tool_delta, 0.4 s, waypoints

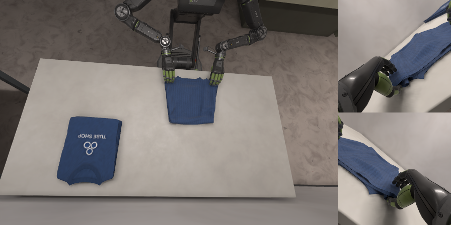R 101 911 529, 9 86 -50, 14 -51 -85, 43, tips 15 19 125, 21 76 125, 4 76 125, -12 77 122, -28 79 109. L 372 911 527, -8 87 -49, 16 50 85, 43, tips 15 -18 124, 21 -76 125, 4 -77 125, -13 -77 122, -28 -79 110. Base. Camera 1740, 9 95 31, 100 -10 0

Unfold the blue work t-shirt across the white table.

R500499504507500499508t499492500i500500499m500500500r500500500l500500500 L500500502493500500505t501505501i500500500m500500500r500501500l500500500 B500500500
